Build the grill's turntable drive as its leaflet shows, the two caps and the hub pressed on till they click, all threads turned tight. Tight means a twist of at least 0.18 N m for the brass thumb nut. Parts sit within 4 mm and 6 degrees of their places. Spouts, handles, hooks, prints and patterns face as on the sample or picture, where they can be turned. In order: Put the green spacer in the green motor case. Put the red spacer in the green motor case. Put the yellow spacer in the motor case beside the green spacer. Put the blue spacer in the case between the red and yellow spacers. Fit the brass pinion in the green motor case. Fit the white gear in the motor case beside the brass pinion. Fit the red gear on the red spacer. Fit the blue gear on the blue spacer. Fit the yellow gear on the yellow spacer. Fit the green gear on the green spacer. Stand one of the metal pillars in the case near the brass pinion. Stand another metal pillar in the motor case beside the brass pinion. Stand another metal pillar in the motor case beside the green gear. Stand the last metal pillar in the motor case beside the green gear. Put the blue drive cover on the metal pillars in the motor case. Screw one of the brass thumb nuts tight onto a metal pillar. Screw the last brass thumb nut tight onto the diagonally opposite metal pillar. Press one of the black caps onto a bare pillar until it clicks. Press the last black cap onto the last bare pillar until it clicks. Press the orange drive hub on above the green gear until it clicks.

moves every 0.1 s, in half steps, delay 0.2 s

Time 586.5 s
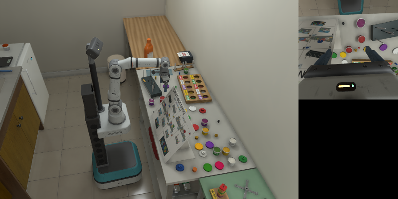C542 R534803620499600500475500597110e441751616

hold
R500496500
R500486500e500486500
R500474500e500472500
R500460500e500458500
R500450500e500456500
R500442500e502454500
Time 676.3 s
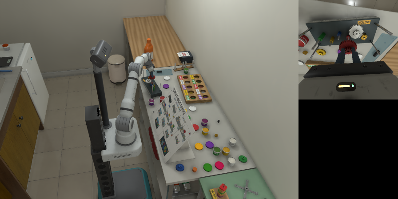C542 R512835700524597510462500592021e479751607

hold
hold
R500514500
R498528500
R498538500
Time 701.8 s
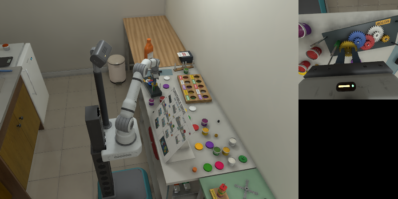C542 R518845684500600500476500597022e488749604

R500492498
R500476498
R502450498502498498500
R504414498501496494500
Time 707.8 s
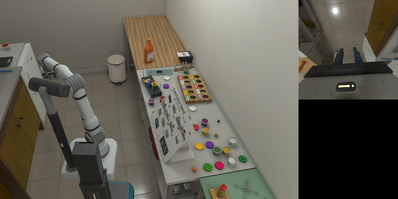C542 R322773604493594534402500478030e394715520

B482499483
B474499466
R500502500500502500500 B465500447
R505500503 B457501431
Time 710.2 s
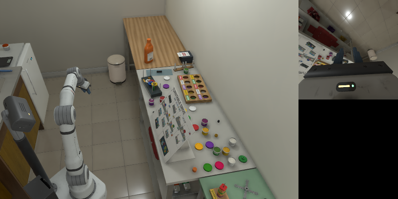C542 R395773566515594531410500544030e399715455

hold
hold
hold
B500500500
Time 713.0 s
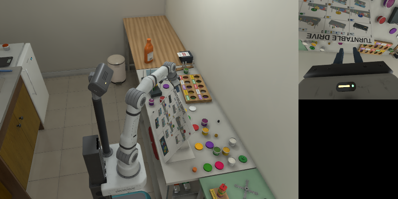C542 R556773575531594514460500592030e486715488

hold
R502500500
hold
hold
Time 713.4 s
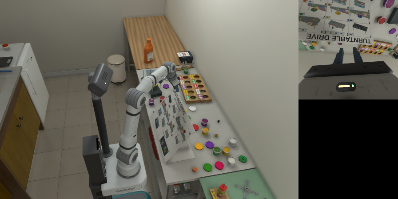C542 R555773575531594514459500591030e486715489

hold
hold
hold
hold
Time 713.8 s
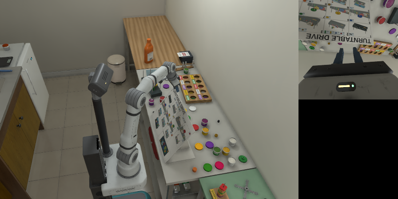C542 R555773575531594514459500591030e486715489

R511506493 B500500500
R529514483
R557526467500498498500
R580536455502498496500
R599544443502498496500
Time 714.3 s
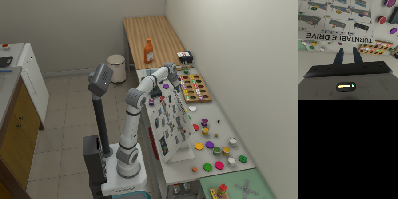C542 R557775574531594514460500591030e487715488

R607548438502498496500
R613548436
R613548434502498496500
R613548434502498496500
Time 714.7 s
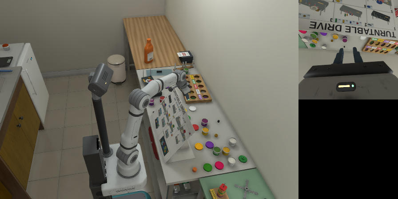C542 R575783564533593515458500591030e492716487

R611548434502496496500
R611548434502498496500
R611546434502498496500
R611548434502498496500
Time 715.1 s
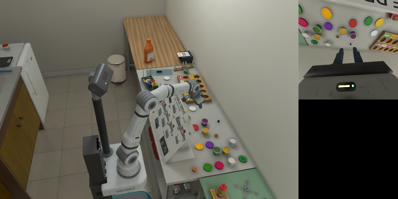C542 R598793551534592517456500590030e503719488

R610548432502498496500
R608552432501498494500
R606552430
R604556431500498496500
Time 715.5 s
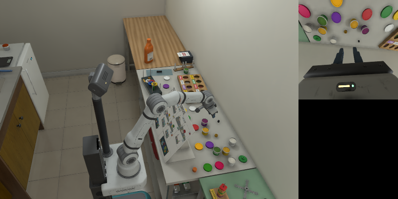C542 R620802537536591519455499589030e517725487

R602560431502498496500
R600566431502496496500
R596568429502498496500
R590572430502498496500
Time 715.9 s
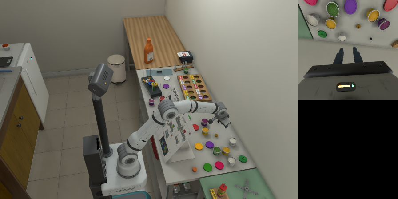C542 R641814523538590520453500588030e533735485

R586578430502498496500
R582584431501498494500
R578588431502498496500
R571586436502498496500
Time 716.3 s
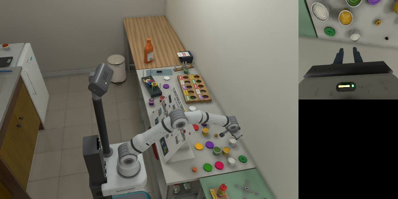C542 R659828509539589522451499587030e548749480

R561580442502498496500
R541560458
R524536476
R511514489500500498500
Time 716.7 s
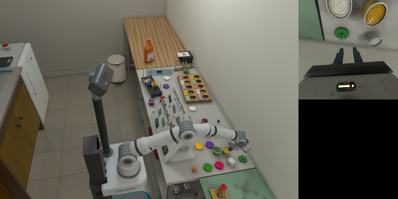C542 R674846496541588524450500587030e561767474

hold
hold
hold
hold
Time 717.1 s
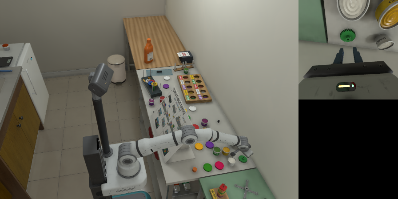C542 R677851493542588524450500586030e564773472

R500500500
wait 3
R498512500
R496526500
R496544498
R496552498
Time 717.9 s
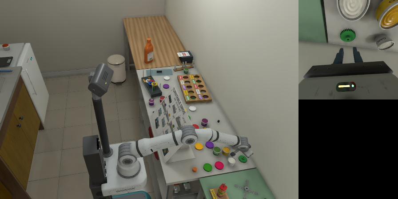C542 R677851493542587524450500586030e564773472

R498548498
R500536500
R500518500
hold
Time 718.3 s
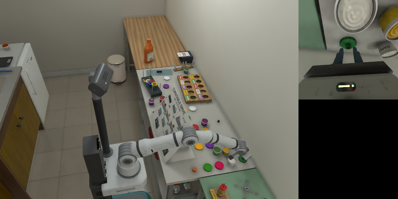C542 R677861493542588524450500586030e565776472

hold
R498498500500500500486
hold
R500500500
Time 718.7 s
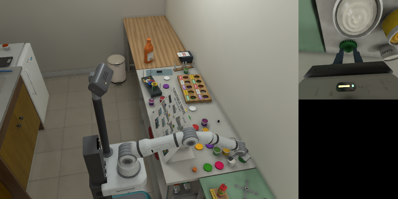C542 R677863493542587524450500586030e565777472

hold
hold
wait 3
R498484500
R498462498
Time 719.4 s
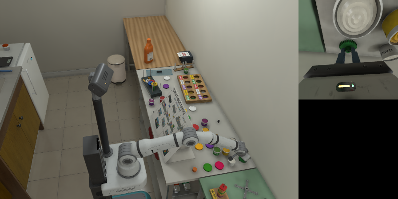C542 R677863493542587524450500586019e565777472

R492426495500502500500
R483402487500504500500
R470388479500504500500
R457392472500504500500
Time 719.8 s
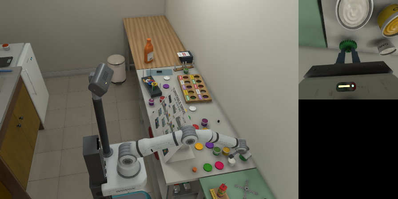C542 R676854492542587524451500587019e564773472

R445400463500506500500
R434408456
R425418448500504502500
R419426445500504502500
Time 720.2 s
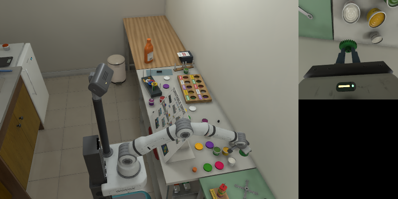C542 R667833486543587522454500589019e554755469

R415438441500506500500
R408444440500506500500
R406454436
R406460434498504502500
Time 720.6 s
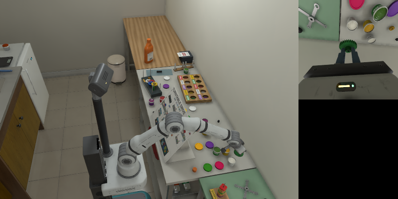C542 R651819475544587521457500590019e539738465

R404466434500504502500
R402470432500506502500
R400476433
R402482432498504500500
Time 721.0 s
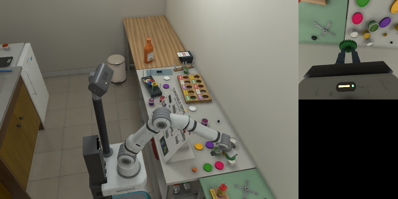C542 R631811462545587520459500591019e522725460

R402486432498504500500
R400490431498506502500
R400496431500506502500
R402502430
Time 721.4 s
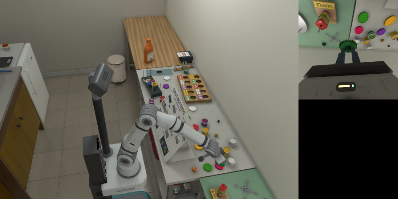C542 R611807449546587518462500593019e504717458

R404510432500504500500
R410518436500504502500
R434522454498504502500
R461522471
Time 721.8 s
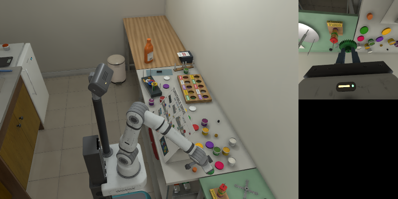C542 R592808435546587517465500594019e490714458

R485516489
hold
hold
hold
